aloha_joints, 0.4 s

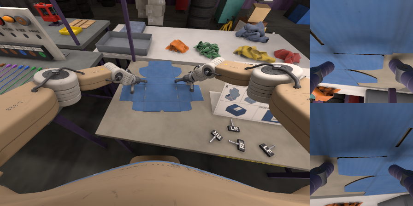R joints 80 15 -109 46 -32 -4 31, 652 -201 22, 57 18 -80, -12 98 14, 76, tips 0 -46 146, 0 46 146. L joints 77 6 -105 44 -29 -15 31, 653 113 21, 64 -19 -75, 13 98 -14, 75, tips 0 46 146, 0 -46 147. Torso joints 495. Base. Head 0 55. Camera 93 0 553, 57 0 -82, 0 -100 0
[1.338, 0.099, -1.837, 0.769, -0.508, -0.260, 0.547, 0.60, 0.000, 0.046, 0.146, 0.000, -0.046, 0.147, 1.401, 0.266, -1.902, 0.803, -0.551, -0.068, 0.537, 0.60, 0.000, -0.046, 0.146, 0.000, 0.046, 0.146, 0.495, 0.000, 0.000, 0.000, 0.000, 0.959]

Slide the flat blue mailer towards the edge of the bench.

[1.390, 0.159, -1.846, 0.939, -0.623, -0.265, 0.658, 0.60, 0.000, 0.046, 0.145, 0.000, -0.046, 0.147, 1.453, 0.329, -1.914, 1.021, -0.640, -0.134, 0.681, 0.61, 0.000, -0.046, 0.146, 0.000, 0.046, 0.146, 0.493, 0.000, 0.000, 0.000, 0.000, 0.958]
